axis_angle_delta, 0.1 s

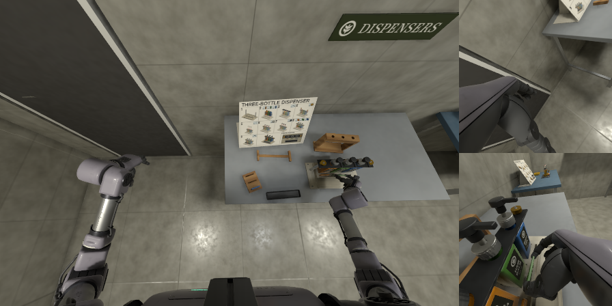R 385 -630 77, 67 8 -74, -11 -97 -21, 28, tips 14 16 124, 23 74 125, 5 45 62, -12 43 55, -28 41 51. L 394 404 240, -22 22 -95, -92 26 28, 96, tips 15 12 123, 26 -105 124, 5 -106 125, -16 -106 122, -40 -102 103. Base. Camera 216 -2 917, 36 -1 -93, -3 -100 0

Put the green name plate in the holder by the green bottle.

right position: 0.0 0.0 -0.2; gripper: 1.4; thumb: 0.4 2.1 -0.4; index: -0.2 -2.0 -0.5; middle: 0.0 0.0 0.0; ring: 0.0 0.0 0.0; little: 0.0 0.0 0.0
left position: 0.0 0.0 0.0
base: 0.0 0.0 0.0
